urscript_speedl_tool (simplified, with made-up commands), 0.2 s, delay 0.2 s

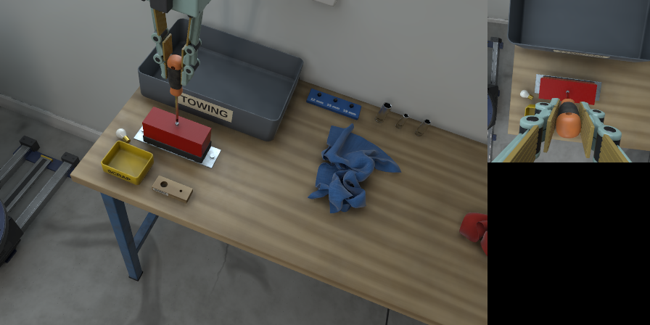R -69 562 620, 0 100 0, 93 0 -36, 31. Camera 825, 10 81 57, 99 -12 0

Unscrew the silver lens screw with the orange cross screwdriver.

speedl(in_tool([0.004, 0.000, 0.011, -0.02, -0.01, -1.17]), a=5)
rq_move(223)
